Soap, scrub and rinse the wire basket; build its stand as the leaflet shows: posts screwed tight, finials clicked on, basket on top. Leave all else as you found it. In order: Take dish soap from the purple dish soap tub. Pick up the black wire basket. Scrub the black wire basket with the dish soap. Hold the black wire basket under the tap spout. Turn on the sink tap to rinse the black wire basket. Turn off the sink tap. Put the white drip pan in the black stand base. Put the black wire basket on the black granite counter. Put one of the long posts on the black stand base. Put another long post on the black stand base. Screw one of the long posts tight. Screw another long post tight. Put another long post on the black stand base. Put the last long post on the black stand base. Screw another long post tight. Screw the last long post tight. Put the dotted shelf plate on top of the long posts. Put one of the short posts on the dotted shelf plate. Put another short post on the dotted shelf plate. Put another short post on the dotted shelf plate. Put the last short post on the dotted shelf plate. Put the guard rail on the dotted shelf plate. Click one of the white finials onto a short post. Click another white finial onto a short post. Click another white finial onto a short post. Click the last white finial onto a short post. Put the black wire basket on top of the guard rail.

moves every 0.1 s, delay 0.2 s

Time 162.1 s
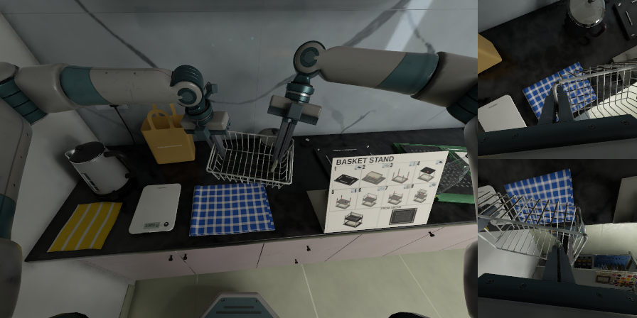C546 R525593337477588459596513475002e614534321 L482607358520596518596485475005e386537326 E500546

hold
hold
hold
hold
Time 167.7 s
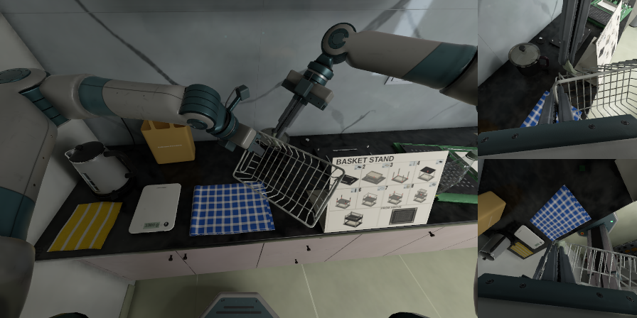C546 R527583354451582472566515426002e622534315 L515597350555577534567485427005e393542330 E500546

R502497499
hold
hold
hold
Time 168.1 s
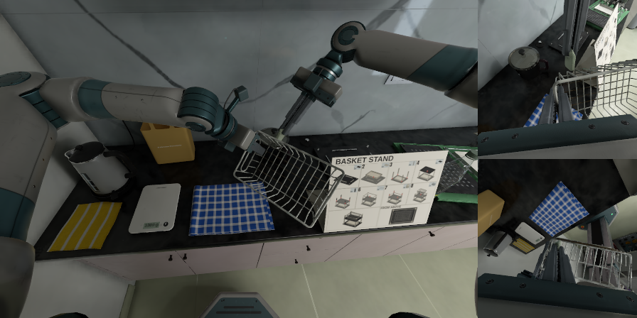C546 R530582355448580469565513425002e624535314 L515597351556575535566485426005e392543330 E500546

R500499499501500500500
R499500498499502501500e501500499 L501497500501502497500
R498502496495505505500 L503495502505505494500
R498503494492508507500 L505493504509508490500
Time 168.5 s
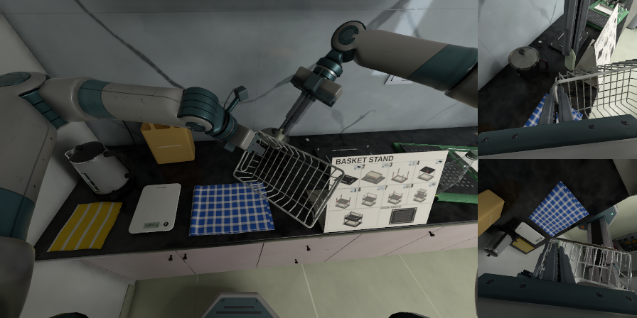C546 R530582355448580469565513425002e624535314 L515597351556575535565485426005e392543330 E500546

R498503494492511508500 L506491506512510486500
R500501495493512507500 L507490507513511484500
R500500495494512506500 L507490506513511482500e474535485
R501500496494512505500 L507489505513511481500e478535485
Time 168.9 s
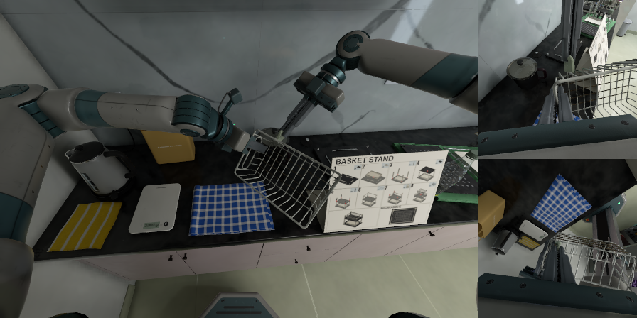C546 R530583353439573469555512418003e628538311 L517595353569563536555486418005e386551327 E500546

R502499497494512505500 L507489505513511481500e480535485
R503500499495512505500 L507490505512511480500e482538485
R504499501495513505500 L507489505511511480500e487533487
R505499501495513506500 L507489504510511479500e490532488
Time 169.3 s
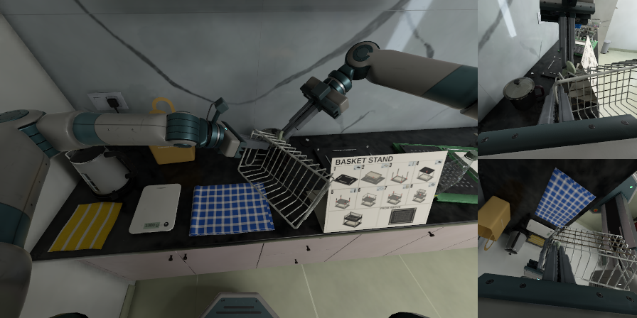C546 R531582353430566474541509409003e633541306 L520592355586540533540490409005e379562323 E500546

R507500500495513506500 L507489503510511479500e493530490
R508501501494512508500 L506489503509511479500e498526493
R507504501494512511500 L505491503508511480500
R502511500494510511500 L503493502506509482500
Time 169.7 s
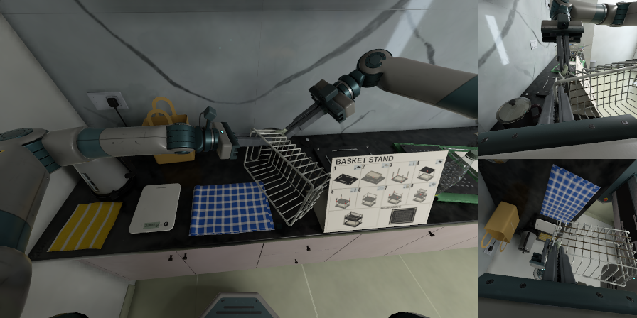C546 R533582354423560480529506404003e639544300 L522589357595519525527492404005e376571319 E500546

R495520498495508510500 L502495501504507486500
R494522488497505506500 L501496500502504491500
R497519471499504504500 L500496499501502494500
R506511454 L500498498500501497500
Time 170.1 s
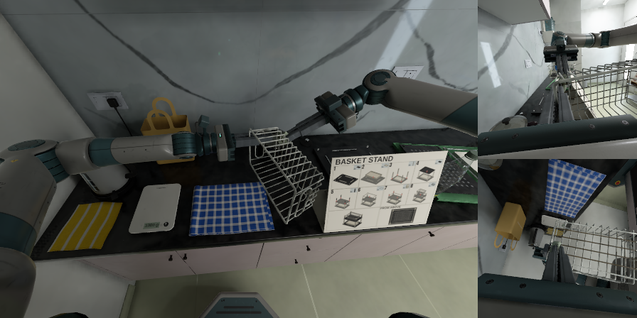C546 R533588353415550485519503402003e643551296 L523588358599501517517495402005e377577318 E500546

R513503440500501501500e528501456
R518498432e529499450 L501497498
R519497429e527499446
R518498431e524501446
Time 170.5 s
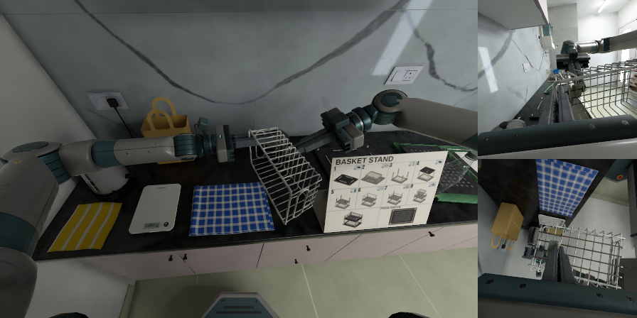C546 R536591337413548488515503401003e652553282 L523588357599499515515495401005e377577319 E500546

R516497436e520501447
R509499458e512501468
R499503494e500501503
R489507530e487501537
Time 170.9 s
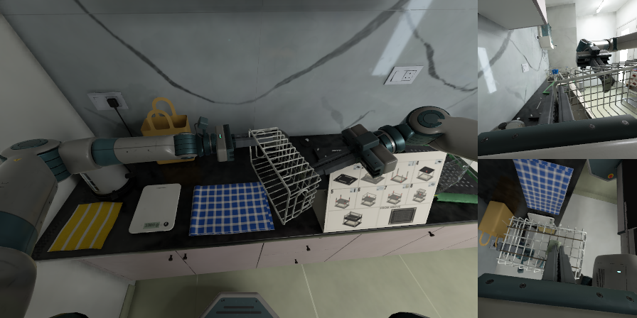C546 R542590317413548488515503401003e659553263 L523588357599499514514495401005e377576319 E500546

R482511555e478502558
R478512567e472503564 Le502501501
R476513570e468505564 Le502502501
R477511568e467506560 Le503502501
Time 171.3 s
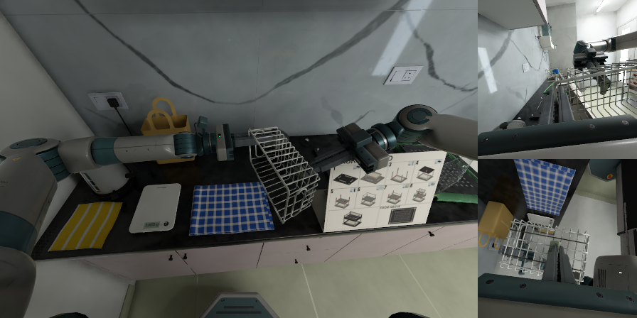C546 R539593330414548485518502402003e654553276 L523587358599499515515495401005e377576319 E500546

R478510563e465507556
R485507541
R495504504
R507500469
